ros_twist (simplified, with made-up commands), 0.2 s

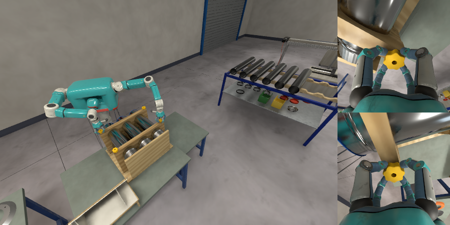R 371 50 503, -1 -1 -100, 86 -50 0, 38, tips 0 -26 122, 26 0 122, 0 26 122, -26 0 122. L 371 633 503, 0 0 -100, -95 -30 0, 39, tips 0 28 122, 26 0 122, 0 -25 122, -27 0 122. Base. Camera 1409 535 1464, -76 13 -64, 21 98 -4

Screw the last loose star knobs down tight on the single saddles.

right_twist: {linear: {x: 0.000, y: 0.000, z: 0.000}, angular: {x: 0.00, y: 0.00, z: 0.00}}
right_gripper: {position: 0.024}
right_thumb: {thumb_x: 0.000, thumb_y: 0.000, thumb_z: 0.000}
right_index: {index_x: 0.000, index_y: 0.000, index_z: 0.000}
right_middle: {middle_x: 0.000, middle_y: 0.000, middle_z: 0.000}
right_ring: {ring_x: 0.000, ring_y: 0.000, ring_z: 0.000}
left_twist: {linear: {x: 0.000, y: 0.000, z: 0.000}, angular: {x: 0.00, y: 0.00, z: 0.00}}
left_gripper: {position: 0.034}
left_thumb: {thumb_x: 0.000, thumb_y: 0.105, thumb_z: 0.045}
left_index: {index_x: 0.125, index_y: -0.010, index_z: 0.060}
left_middle: {middle_x: 0.005, middle_y: -0.125, middle_z: 0.060}
left_ring: {ring_x: -0.135, ring_y: -0.010, ring_z: 0.065}
cmd_vel: {linear: {x: 0.000, y: 0.000}, angular: {z: 0.00}}
